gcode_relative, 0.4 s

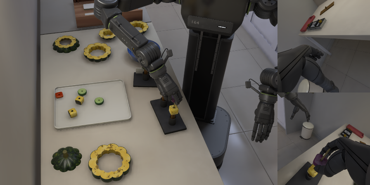R 508 -54 960, -21 20 -96, 69 73 1, 26, tips 14 19 104, 20 58 105, 5 58 104, -8 36 47, -18 35 43. L 501 260 887, 0 0 -100, -100 0 0, 81, tips 13 10 103, 18 -89 104, 3 -90 105, -11 -90 102, -24 -88 86. Base. Camera 1397 91 1850, -68 -22 -70, -31 95 0

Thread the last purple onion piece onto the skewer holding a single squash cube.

T1 G91 G1 X-0.5 Y0.0 Z-21.7 A0.0 B0.0 C0.0 S11.2
